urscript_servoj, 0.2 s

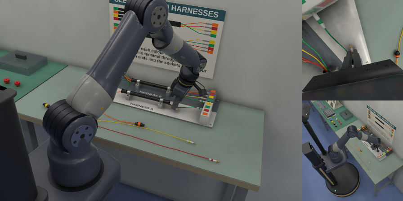R joints 20 50 76 15 60 -119, 541 -124 32, 0 24 -97, -100 -1 0, 8. Torso joints 456. Base. Camera -380 -430 691, 76 34 -55, 44 -89 6
servoj([0.3548, 0.8650, 1.3318, 0.2674, 1.0474, -2.0788])
rq_move(235)
set_torso([0.456])
set_base([0.000, 0.000, 0.0000])

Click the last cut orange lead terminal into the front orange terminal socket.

servoj([0.3544, 0.8678, 1.3335, 0.2668, 1.0421, -2.0794])
rq_move(234)
set_base([0.000, 0.000, 0.0003])
